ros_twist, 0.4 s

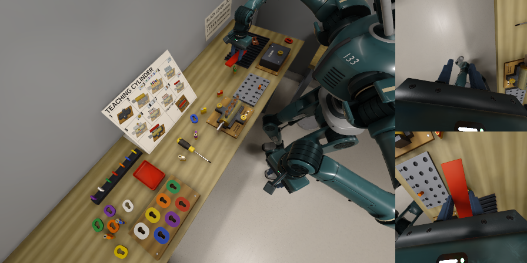R 453 -233 159, 2 0 -100, 80 -61 2, 34. L 351 421 216, 0 0 -100, 50 -86 0, 36. Base. Camera 556 572 823, 9 -46 -88, -100 -7 -7

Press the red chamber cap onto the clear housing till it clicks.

right_twist: {linear: {x: 0.017, y: 0.241, z: 0.004}, angular: {x: 0.00, y: 0.01, z: 0.10}}
right_gripper: {position: 0.000}
left_twist: {linear: {x: 0.000, y: 0.000, z: 0.000}, angular: {x: 0.00, y: 0.00, z: 0.00}}
left_gripper: {position: 0.036}
cmd_vel: {linear: {x: 0.000, y: 0.000}, angular: {z: 0.000}}
